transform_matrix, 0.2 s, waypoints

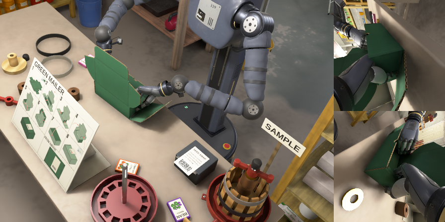R 548 -133 27, 40 3 -91, -12 99 -2, 12, tips 16 32 123, 21 58 125, 4 59 125, -13 58 122, -27 57 109. L 522 68 27, 78 12 -62, -13 99 3, 0, tips 14 -43 123, 17 -55 126, 4 -53 125, -12 -51 121, -27 -53 108. Base. Camera 1146 916 1140, -47 -50 -73, -79 61 10
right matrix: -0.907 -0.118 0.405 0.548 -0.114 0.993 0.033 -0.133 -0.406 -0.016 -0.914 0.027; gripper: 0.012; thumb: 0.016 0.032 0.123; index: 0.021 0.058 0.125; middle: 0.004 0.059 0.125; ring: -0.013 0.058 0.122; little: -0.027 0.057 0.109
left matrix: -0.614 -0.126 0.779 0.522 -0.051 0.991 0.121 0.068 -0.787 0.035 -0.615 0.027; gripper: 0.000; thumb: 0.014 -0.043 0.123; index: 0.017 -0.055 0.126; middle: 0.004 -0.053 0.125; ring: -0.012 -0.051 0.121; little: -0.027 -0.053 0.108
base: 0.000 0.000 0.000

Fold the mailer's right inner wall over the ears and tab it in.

right matrix: -0.908 -0.115 0.403 0.550 -0.112 0.993 0.031 -0.134 -0.404 -0.017 -0.915 0.026; gripper: 0.000; thumb: 0.019 0.059 0.112; index: 0.020 0.044 0.119; middle: 0.005 0.051 0.121; ring: -0.012 0.053 0.120; little: -0.027 0.058 0.109
left matrix: -0.594 -0.126 0.794 0.525 -0.042 0.991 0.125 0.073 -0.803 0.041 -0.595 0.016; thumb: 0.019 -0.070 0.109; index: 0.020 -0.036 0.118; middle: 0.005 -0.046 0.121; ring: -0.012 -0.048 0.120
